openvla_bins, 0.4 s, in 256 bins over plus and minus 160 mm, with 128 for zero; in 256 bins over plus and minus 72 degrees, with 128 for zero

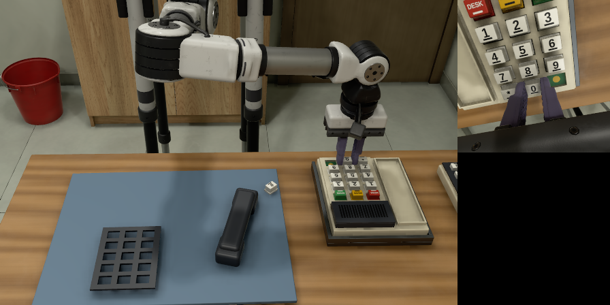R 247 11 1033, 0 77 64, -100 1 -1, 19. Base. Camera 725, 0 -77 -64

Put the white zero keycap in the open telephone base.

128 128 128 128 128 128 80 128 128 128
